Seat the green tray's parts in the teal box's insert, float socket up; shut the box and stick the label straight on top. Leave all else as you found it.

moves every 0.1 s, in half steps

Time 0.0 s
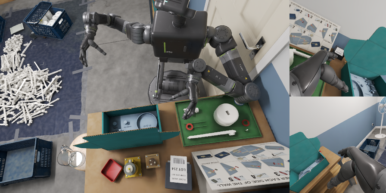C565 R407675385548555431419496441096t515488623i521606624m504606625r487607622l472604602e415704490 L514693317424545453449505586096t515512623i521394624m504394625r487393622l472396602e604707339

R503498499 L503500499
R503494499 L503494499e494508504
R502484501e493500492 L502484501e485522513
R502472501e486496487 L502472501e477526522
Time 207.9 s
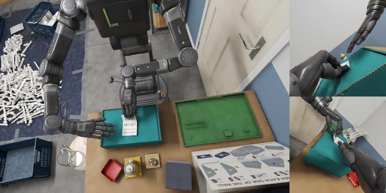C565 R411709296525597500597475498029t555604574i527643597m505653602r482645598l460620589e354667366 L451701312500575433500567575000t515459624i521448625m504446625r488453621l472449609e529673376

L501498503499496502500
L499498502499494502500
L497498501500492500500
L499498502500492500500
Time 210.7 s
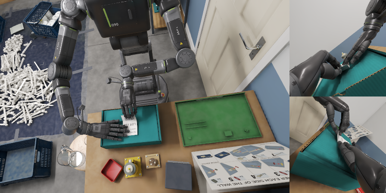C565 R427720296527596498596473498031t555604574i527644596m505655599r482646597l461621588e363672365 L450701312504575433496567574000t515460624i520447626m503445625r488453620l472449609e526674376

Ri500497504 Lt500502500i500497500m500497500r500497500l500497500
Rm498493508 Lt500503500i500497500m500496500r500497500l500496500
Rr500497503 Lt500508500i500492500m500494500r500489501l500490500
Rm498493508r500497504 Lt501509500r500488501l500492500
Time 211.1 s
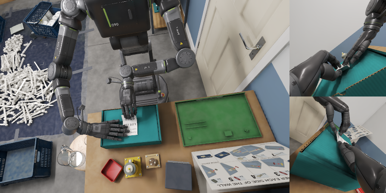C565 R427719296527596498596473498030t555604574i527644597m505655601r482645597l461621588e363672365 L450701312504575433496567574009t514465624i521442626m503440625r488446620l472442609e526674376

Rm498493508 Lt501509500
R498510504 Lt502506500r500494501l500495500
hold
R498510504502500510500m498494507r500498502
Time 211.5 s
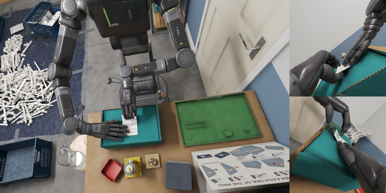C565 R427719296528596498596472498030t555604574i527643597m505654601r482645598l461621588e363672365 L450701312504575433496567574019t515472624i521438626m503438625r488438622l472436609e526674376

L501492503
Rm498494506 L500486500t501499500e499488493
Rm498493507 L500478500
L501474503t501498500
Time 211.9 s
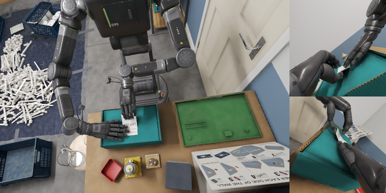C565 R427719296527596498596473498030t555604574i526644596m505654601r482645598l461621588e363672365 L450699311504575433496567574019t515472624i521438626m503438625r488437622l472435609e526673375

Rm498492507l500499500 L501470507t501498500
L501466512t501498500
Ri501496504m497492508 L501464518t500498500
Rm497493507l499504495 L502472521t499498500
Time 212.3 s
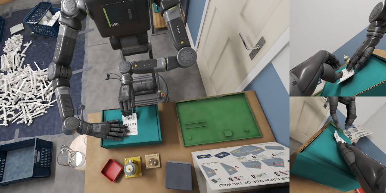C565 R427719296527596498596473498029t555604574i527643597m504654601r482644598l461619590e363672365 L450693314503575433496567574016t516469624i521438626m503438625r488437622l472435609e527671374

Rl499505494 L499480526
Rm498493508r500499502 L498484532e499498497
Rm498493508 L499490530e499498497
Rl500499500 L501494518
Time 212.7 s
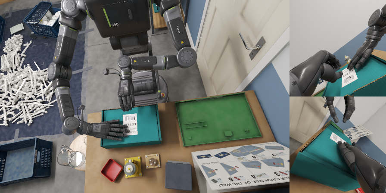C565 R427719296527596498596473498030t555604574i527643597m504654601r482645597l460622587e363672365 L450690319503575433496567574016t515468624i521438626m503438625r488437622l472435609e527671374

Rm498491509r501496504l500499500
Rm498491509r501495505 L502498501
Rm498491510r501496504l499503496
Ri500498502r501499500 L508500502
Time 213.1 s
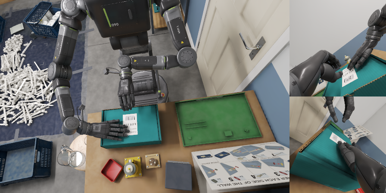C565 R427719296527596498596473498029t555604574i527642598m504654602r482644598l461619590e363672365 L450690319503575433496567574015t515468624i521438626m503438625r488437622l472435609e527671374

Rr501499500 L546514506498496499500
R498512504 L584528508498494499500e571502532
Rr501499501 L604538504503496499500e586496542
Rm498491509r501500501 L596536493504498500500e581488539
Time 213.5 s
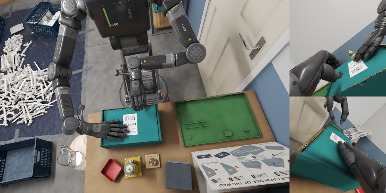C565 R427719296527596498596473498029t555604574i527642597m504654601r482644597l460620589e363672365 L465696320506575434494566575015t515468624i521438626m503438625r488437622l472435609e538671379

L578534483508498502500e564488534
Rr501499502 L565532477511500501500e550484525
Rm498491509 L541528482508500502500
R501512503i499498502 L519526493504500500500
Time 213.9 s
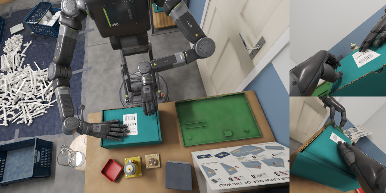C565 R427719296527596498596473498029t555604574i527642598m504654601r483645598l460620589e363672365 L476703316505578438494562578015t515468624i521438626m503438625r488437622l472435609e549669385

R513516501504500511500m498490510 L503524503
R524520505505500513500r500499501 L500520509
R525522522i499498503 L501514507
R515522544 Lt501505501
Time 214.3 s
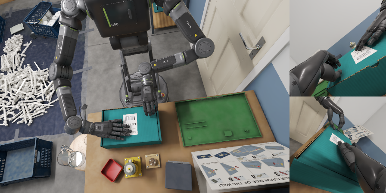C565 R430719298527596499596473497029t555604574i525643597m499654601r482645597l460620589e364673364 L476705317505578438494562578010t514463623i521438626m503438625r488437622l472435609e549670386

R503522561i501499502r500498502 Lt501508502
R497522569i502499501m503490511 Lt501509503
R494520572m505489512 Lt501510503
R494518570503496512500i503499502m506488512l500502497 Lt500511503
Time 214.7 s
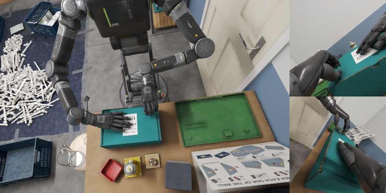C565 R430720309526596498596474496030t555604574i526644596m496655599r481646596l460621588e355676372 L477705317505578438494562578010t516463623i521438626m503438625r488437622l472435609e549670386

R503518565m507488513r502497504l500503496e468498521 L500506500t500513503
R513518552m508487513 Lt500514503
R521518521i501497503m509487513r503496504l500502497 Lt500515503
R526518486i500497504m510487513 Lt500515503
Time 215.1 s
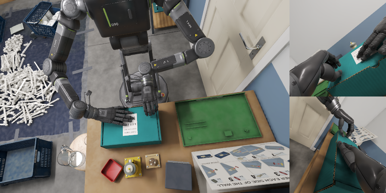C565 R432720315527596498596473496029t555604574i528643598m500653601r483645598l461621588e350676375 L476705317506578438494562578011t515464623i521438626m503438625r488437622l472435609e549670386

R523518455m509487513l500499501 Lt500516503
R518520436i499500500m508487513r499497503l499502497 Lt501517503
R512518426i498497503m503487513r498498503 Lt501517503
R504518423m496487513 Lt501518503
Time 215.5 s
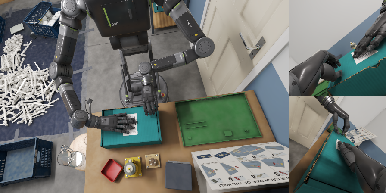C565 R436720303527596499596473499029t555604574i529643598m518653601r485645597l461620588e361676368 L477705317506578438493563578012t516465624i521438626m503438625r488437622l472435609e549670386

R485518436i497499501m491487513r497496504l499503496 Lt500519503
R463518452i496500500m489487514r497496504
R442520473m488487514r496496504 Lt499520502
R433520493m489486514l500502497 Lt498520502
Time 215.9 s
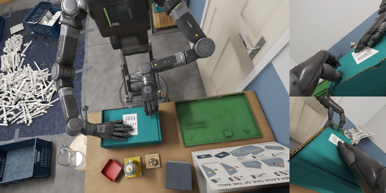C565 R430720295527596499596473499031t555604574i526645596m510655600r482646596l460621588e367672363 L477705317505578438493563578013t517466624i521438626m503438625r488437622l472435609e549670386

R443520524m491485515 Lt497520502
R461520552e435508536 Lt497520503
R476520572i500498502m497484516r501495506 Lt497520503
R482520582m501483516r502495506 Lt498521503
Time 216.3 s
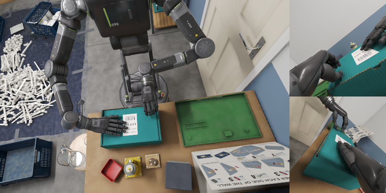C565 R424720304526597498597474496030t555604574i525644596m497655600r479645597l461621588e356674370 L476704317505578438493563578014t515467624i521438626m503438625r488437622l472435609e549670386

R490520585i501498502m502483516r503495506 Lt498521502
R491520582m505484516
R494520557i502499501m507484515r504496505
R497520531m510484515r504496505 Lt499521502
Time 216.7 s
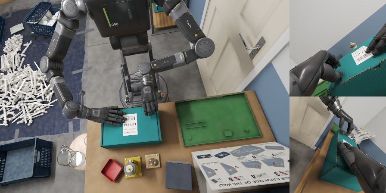C565 R423720316526596498596474495029t555604574i526643597m494653601r480644598l461621588e346676379 L476704317505578438493563578015t515468624i521438626m503438625r488437622l472435609e549670386

Rm511484515r504496505
Rm512484515r504497503
Rm513485515r505496504 Lt499522502
R492504512i500501499m513485515 L502500505t499529501i500493500m501494500r500493500l500494500
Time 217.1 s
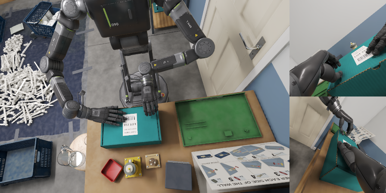C565 R423720316527596498596473495029t555604574i527642598m498653602r482644598l461621588e345676379 L476704317505578438493563578015t515468624i521438626m503438625r488437622l472435609e549670386

R483474512m513484515r504497503 L503474508t500537500i500488500m501488501r500490500l501489500
R462450511502498510500m512484514 L515452511504500500500t500538498i500487500m500488500r500490500l500489500e521472498
R434444509500504504500m509486511r499501499 L534446511506500501500t500529497m500492500r500492500l500492500e537460506
R409448511501508498500m505493505r497503497 L557444511509500500500t500510498e554452520
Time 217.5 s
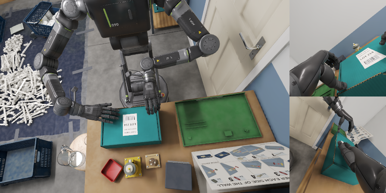C565 R413711317524597499597476494021t555604574i527643597m512637617r485642601l461621588e339671381 L481696318505580440493560580067t515507623i521424626m504425625r488425622l472423610e553665386

R400454512501510494500m496508494r497503497 L570448510511500501500t502484501e564448534
R396454512500510491500m492513490 L579448510513500501500t502477502e568444544
R397456510500512491500m492513489r499501499 L582452509513500501500t500479501e565444550
R418466506499510493500m496509492 L566462506510500502500e549456542
